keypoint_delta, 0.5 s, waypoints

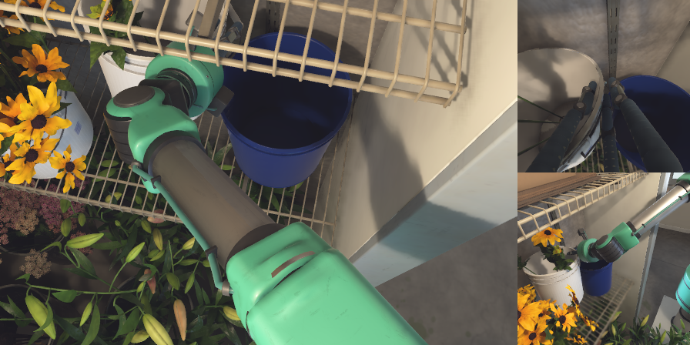R -53 703 504, 30 49 82, 85 -53 1, 29. Camera 1065, 1 94 34, 100 -1 0

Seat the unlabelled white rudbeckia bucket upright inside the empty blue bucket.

R502496498519486502471518501
